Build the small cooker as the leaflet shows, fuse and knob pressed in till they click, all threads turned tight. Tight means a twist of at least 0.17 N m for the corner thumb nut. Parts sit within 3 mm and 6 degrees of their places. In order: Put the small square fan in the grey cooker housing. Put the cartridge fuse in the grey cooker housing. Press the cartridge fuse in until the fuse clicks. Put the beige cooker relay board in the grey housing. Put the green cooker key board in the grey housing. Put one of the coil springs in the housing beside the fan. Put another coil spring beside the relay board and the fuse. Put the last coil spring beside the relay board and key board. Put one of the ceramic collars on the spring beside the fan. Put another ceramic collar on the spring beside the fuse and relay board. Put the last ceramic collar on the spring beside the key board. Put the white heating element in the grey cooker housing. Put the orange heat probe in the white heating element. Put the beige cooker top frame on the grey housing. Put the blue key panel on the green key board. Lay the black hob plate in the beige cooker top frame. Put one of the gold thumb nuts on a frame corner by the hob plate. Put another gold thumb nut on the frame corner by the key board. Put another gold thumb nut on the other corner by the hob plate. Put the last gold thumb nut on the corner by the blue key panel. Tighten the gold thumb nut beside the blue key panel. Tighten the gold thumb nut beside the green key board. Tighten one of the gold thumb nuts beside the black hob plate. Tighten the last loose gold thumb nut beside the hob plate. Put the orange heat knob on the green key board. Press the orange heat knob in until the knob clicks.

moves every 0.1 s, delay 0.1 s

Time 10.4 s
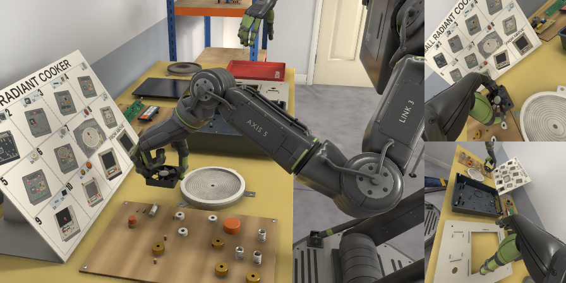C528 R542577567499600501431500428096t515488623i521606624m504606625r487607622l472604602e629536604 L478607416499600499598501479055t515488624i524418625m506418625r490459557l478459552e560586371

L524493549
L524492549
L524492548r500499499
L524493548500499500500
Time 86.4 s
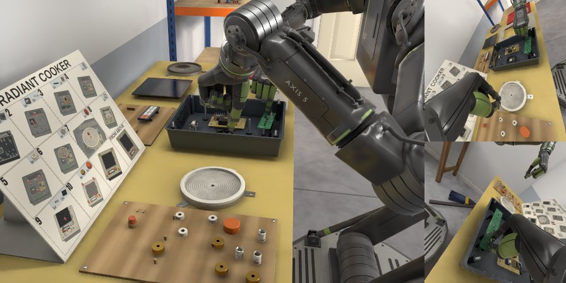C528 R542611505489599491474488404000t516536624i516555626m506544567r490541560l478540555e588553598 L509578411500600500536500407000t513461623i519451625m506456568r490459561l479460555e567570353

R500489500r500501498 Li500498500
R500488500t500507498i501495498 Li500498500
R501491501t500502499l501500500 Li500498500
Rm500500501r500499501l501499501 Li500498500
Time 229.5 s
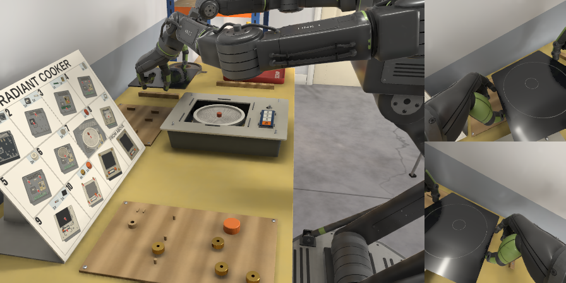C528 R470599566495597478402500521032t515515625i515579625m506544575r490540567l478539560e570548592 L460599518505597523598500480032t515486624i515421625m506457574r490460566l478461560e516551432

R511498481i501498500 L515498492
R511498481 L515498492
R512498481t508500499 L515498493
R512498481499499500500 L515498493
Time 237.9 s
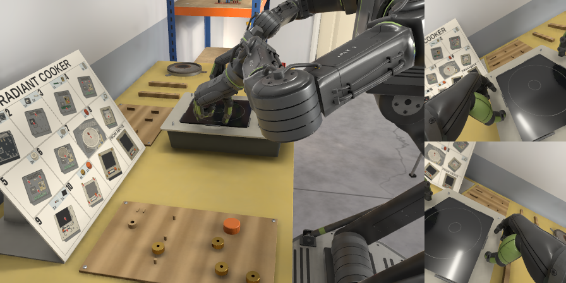C528 R511603525491597476402496520032t515514625i515579626m506544575r490540567l478539560e581554596 L501603471501597523598503480032t515486624i515421626m506457574r490460566l478461560e528556378

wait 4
R501500500
hold
hold
hold
Li500499500
Lt499506501i499492501
Lt499515501i499484501
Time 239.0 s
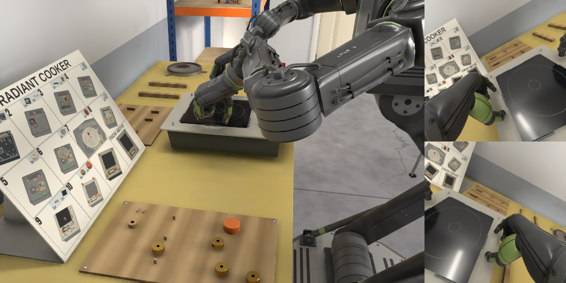C528 R511603525491597476402496520032t515514625i515579626m506544575r490540567l478539560e581554596 L501603472502597523598503480033t515486624i515420626m506457574r490460566l478461560e528556378

Lt500520500i500478499
Lt501520498
Li501490497
Lt500506498
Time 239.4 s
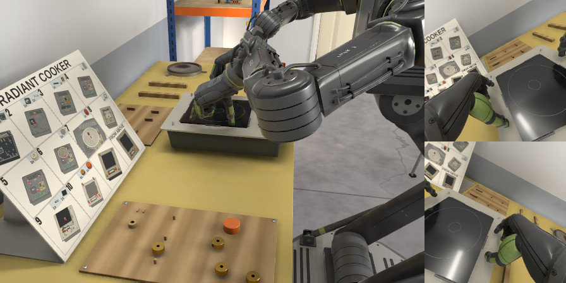C528 R511603525491597476402496520032t515514625i515579626m506544575r490540567l478539560e581554596 L501603472502597523598503480063t515506625i515399625m506457574r490460566l478461560e528556378

hold
hold
hold
hold
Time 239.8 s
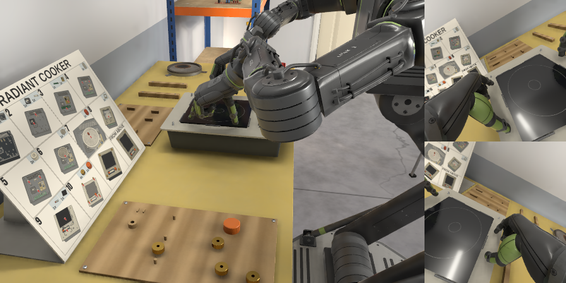C528 R511603525491597476402496520032t515514625i515579626m506544575r490540567l478539560e581554596 L501603471501597523598503480070t515512623i515397625m506457574r490460566l478461560e528556378

hold
R503491503500498500500 L498494491t500487502i500507501
R505483507501495500500 L496491481499502500500t500484500i500512501
R508481514502491501500 L493496468498503501500t500484497
R511484519504487501500 L490504457497504501500t500488491
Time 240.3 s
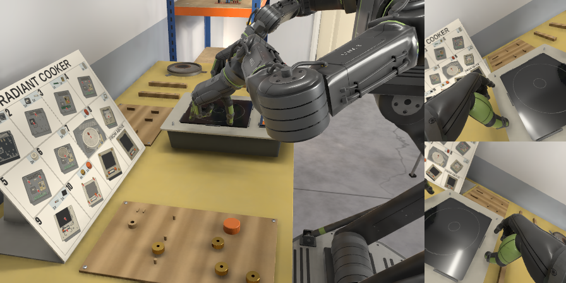C528 R512599527492597477401496515032t515514625i515579626m506544575r490540567l478539560e583552598 L500602466502598522597503478052t515499624i515407627m506457574r490460566l478461560e530554374

R513485522504485501500 L488509451497504501500t501488484i500506490e530486464
R514484523504484501500 L487509449497505501500t501490486i500510485
R514485525504484501500 L487509448496505501500t501489491i501511483
R514485525504484501500 L488509447496505501500t500496497i501510490
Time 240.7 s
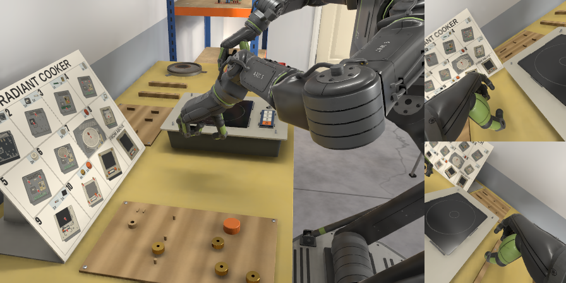C528 R518593537496598482400494492032t515514625i515579626m506544575r490540567l478539560e595544603 L494605445501599517596503471032t517484608i515419615m506457574r490460566l478461560e542548360

R514484525505484501500 L488510448497504501500t500495499i501505496
R514484524505484501500 L488510448497504501500
R514485524505483501500 L488509448496505501500t500500499i500502499
R514485524504483500500 L487509448496505501500t500497499i501505498m500500498r500500499l501500499
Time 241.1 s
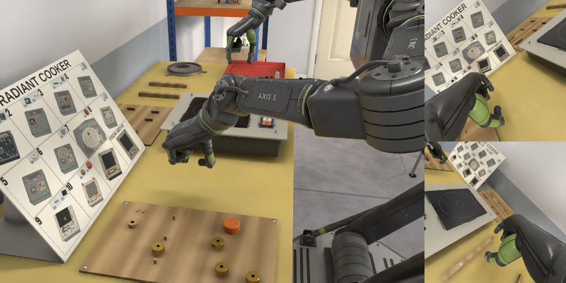C528 R524587548498599488405494469032t515514625i515579626m506544575r490540567l478539560e608539606 L489610422501599511594503465023t517479607i517426608m506457574r490460566l478461560e555544350

R514485525504484500500 L487509448496505501500t500501500i500502500m500500499r499500500l501500500
R514485524505484501500 L487509448496505501500t500496499i501505499m500500498r500500498l500500498
R514485524505483501500 L487509448496505501500t500501500i500502500m500500501r500500501l500500501
R514485524504483501500 L488509449496505501500t500500501i500499500
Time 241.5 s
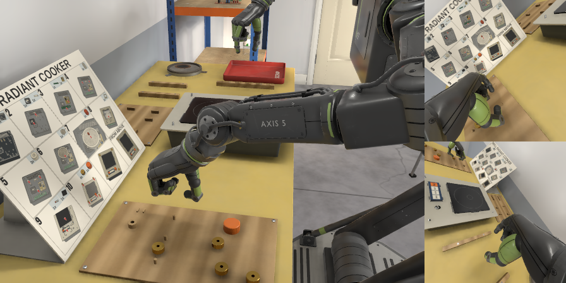C528 R530581559499600495415497447032t515514625i515579626m506544575r490540567l478539560e618537606 L482615399501600506591502458019t516477606i517430607m506457573r490460565l479461559e562542346

R513486522504485500500 L488509452496504502500t500501501r500500501l500500501
R511490519504487500500 L490509457496504501500
R508498514503491500500 L493511470497503501500
R505505509502494500500 L496512484
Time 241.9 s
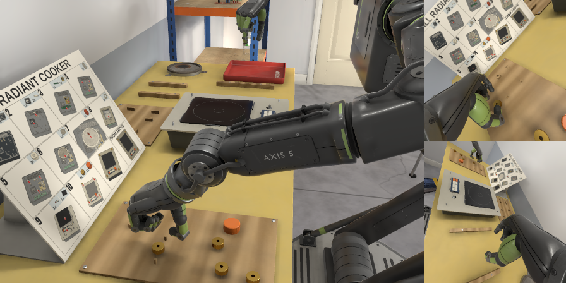C528 R536576568500600500428500430032t515514625i515579626m506544575r490540567l478539560e622535606 L477619380500600501588500452020t516478607i517428607m506457574r490460566l478461560e564542346

L498508493
hold
L501499501500501500500
hold
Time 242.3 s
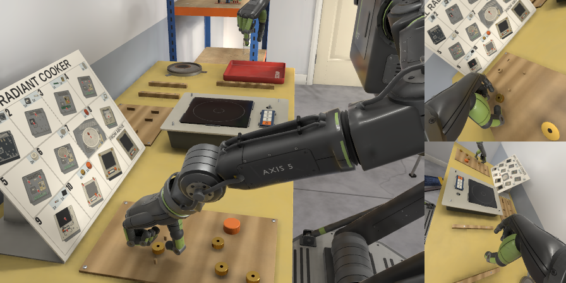C528 R536577569500600501431501428032t515514625i515579626m506544575r490540567l478539560e623535606 L477622377500600500588501452020t516478607i517428607m506457574r490460566l478461560e563543346

L500499500
L500499500
hold
hold
R501500501 L499504502
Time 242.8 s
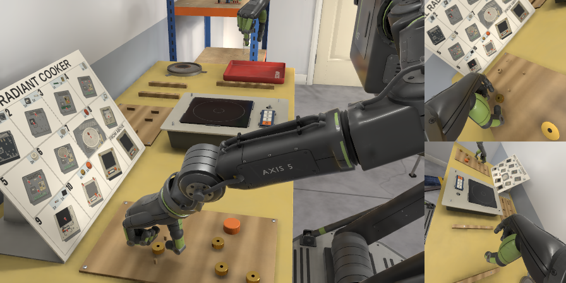C528 R536577569500600501431501428032t515514625i515579626m506544575r490540567l478539560e623535606 L477622377500600500587500451020t516478607i517428607m506457574r490460566l478461560e563543346

L498510503499501499500
L499512503e493501503
R500499500 L500510501
L500505500
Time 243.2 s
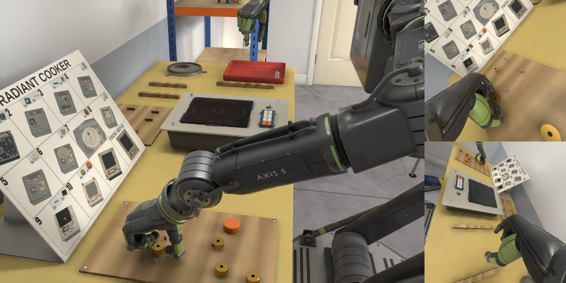C528 R536578569500600501431501428032t515514625i515579626m506544575r490540567l478539560e623536606 L476626378501600499587499450020t516478607i517428607m506457574r490460566l478461560e561544347

hold
hold
hold
Lt501495500i500504501
hold
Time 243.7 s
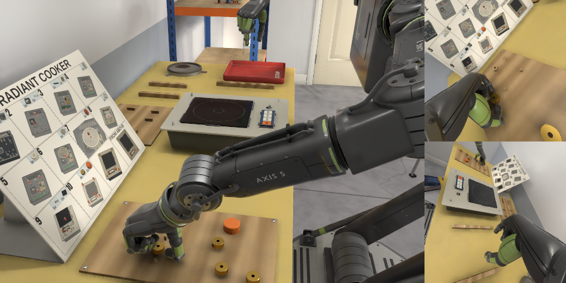C528 R536577569500600501431501428032t515514625i515579626m506544575r490540567l478539560e623536606 L476627378501600499587499450020t516478607i517428607m506457574r490460566l478461560e560544347

Li501505501
Li501505500
Lt500499500i501505500
Lt500499500i500506500
